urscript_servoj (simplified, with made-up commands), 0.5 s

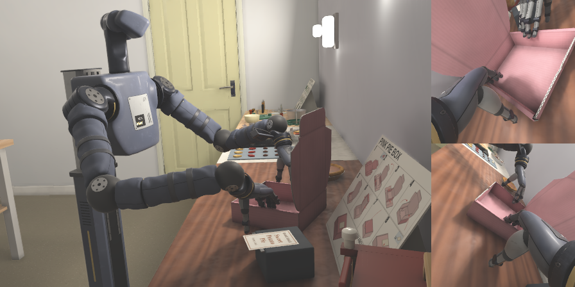R joints 41 38 -36 79 94 -71 -62, 569 -179 853, 5 24 -97, 21 95 24, 96, tips 15 -12 123, 21 104 125, 4 106 125, -12 107 122, -28 105 102. L joints 43 20 -34 84 53 -74 -11, 604 80 859, -6 -9 -99, -70 71 -2, 96, tips 15 11 123, 21 -105 125, 4 -105 125, -16 -105 122, -29 -104 103. Torso joints 675. Base. Camera 873 -1203 1298, -36 91 -21, 93 36 -7
right: servoj([0.7145, 0.6642, -0.6271, 1.3840, 1.6445, -1.2396, -1.0824])
right: rq_move(0)
right: set_thumb([0.015, -0.012, 0.123])
right: set_index([0.021, 0.104, 0.125])
right: set_middle([0.004, 0.106, 0.125])
right: set_ring([-0.012, 0.107, 0.122])
right: set_little([-0.028, 0.105, 0.102])
left: servoj([0.7484, 0.3471, -0.6010, 1.4659, 0.9198, -1.2938, -0.1955])
left: rq_move(0)
left: set_thumb([0.015, 0.011, 0.123])
left: set_index([0.021, -0.105, 0.125])
left: set_middle([0.004, -0.105, 0.125])
left: set_ring([-0.016, -0.105, 0.122])
left: set_little([-0.029, -0.104, 0.103])
set_torso([0.675])
set_base([0.000, 0.000, 0.0000])

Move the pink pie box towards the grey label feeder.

right: servoj([0.7138, 0.6641, -0.6330, 1.3767, 1.6382, -1.2463, -1.0906])
right: set_thumb([0.015, -0.011, 0.123])
right: set_index([0.022, 0.107, 0.124])
right: set_ring([-0.012, 0.106, 0.122])
right: set_little([-0.028, 0.105, 0.103])
left: servoj([0.7492, 0.3454, -0.6015, 1.4551, 0.9094, -1.2965, -0.1821])
left: set_thumb([0.015, 0.011, 0.124])
left: set_index([0.021, -0.104, 0.125])
left: set_middle([0.003, -0.105, 0.125])
left: set_ring([-0.015, -0.103, 0.123])
left: set_little([-0.028, -0.103, 0.103])
set_base([0.000, 0.000, 0.0004])
